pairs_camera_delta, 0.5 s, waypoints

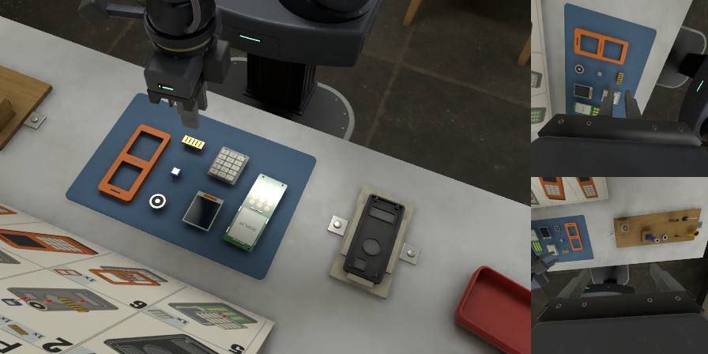R -321 -258 499, -3 50 87, -91 -36 18, 110. L -87 -82 620, -3 50 87, 25 -84 49, 19. Camera 1386, 3 -50 -87

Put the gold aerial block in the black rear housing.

R: position x=+0 y=-1 z=+0 | L: position x=-10 y=+30 z=+57 rotation rx=-0.3 ry=+4.2 rz=+7.7
